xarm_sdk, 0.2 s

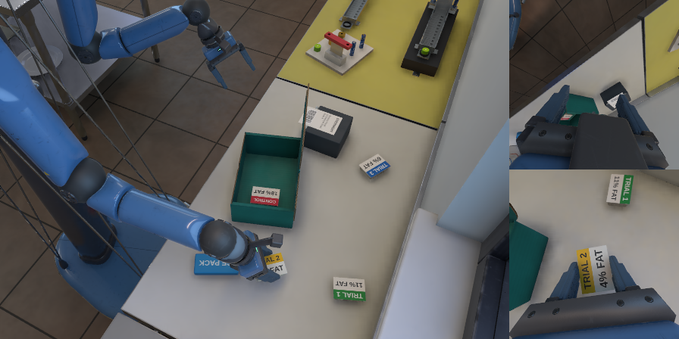R 591 -286 907, 47 19 -86, 38 -93 0, 55. L 432 269 1001, 49 -9 -87, 79 47 40, 89. Base. Camera 613 -728 1900, -8 59 -81, 99 13 0
right.set_servo_cartesian([591.1, -285.8, 906.7, -179.9, -30.2, 22.0])
right.set_gripper_position(496)
left.set_servo_cartesian([432.2, 268.6, 1000.8, 155.4, 17.7, 112.9])
left.set_gripper_position(802)
base.move(0.0, 0.0, 0.0)

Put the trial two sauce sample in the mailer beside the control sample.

right.set_servo_cartesian([581.3, -244.8, 936.2, -179.1, -30.4, 32.0])
right.set_gripper_position(454)
left.set_servo_cartesian([432.1, 268.8, 1000.7, 155.4, 17.7, 112.9])
base.move(-0.1, 0.2, 0.0)
